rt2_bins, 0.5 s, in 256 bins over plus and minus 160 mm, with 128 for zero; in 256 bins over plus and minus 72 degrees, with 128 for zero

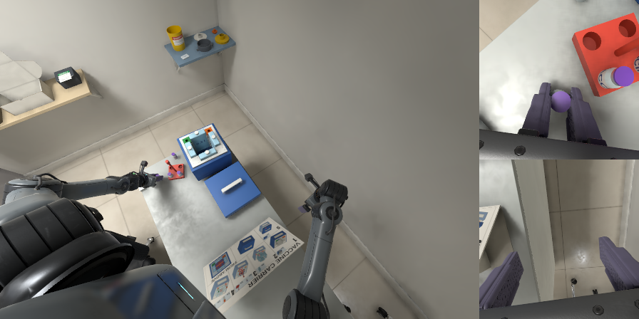R 521 -121 220, 1 3 -100, 97 -24 1, 94. L 185 623 39, 45 12 -88, 28 -96 1, 23. Base. Camera 208 37 1001, 34 26 -91, 61 -80 0

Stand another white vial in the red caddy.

0 128 128 128 128 128 128 0 131 128 159 129 128 126 209 128 128 128
